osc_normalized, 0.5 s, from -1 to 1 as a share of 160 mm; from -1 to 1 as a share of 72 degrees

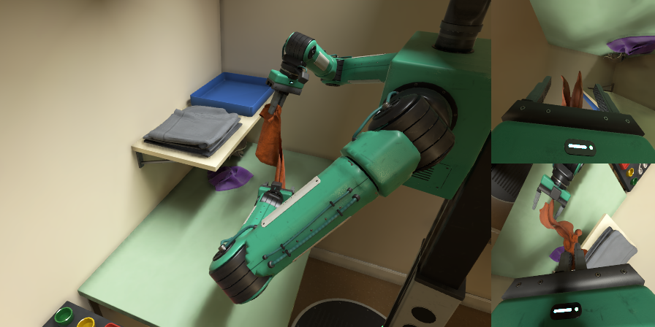R 482 -28 511, 22 26 -94, 51 79 34, 7. L 430 -15 223, 26 -90 -35, 96 27 -1, 85. Base. Camera 63 836 953, 43 -71 -56, -85 -53 2

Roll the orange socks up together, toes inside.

[0.026, -0.003, -0.032, 0.000, 0.000, 0.000, 0.89, 0.000, 0.000, 0.000, 0.000, 0.000, 0.000, -0.55, 0.000, 0.000, 0.000]
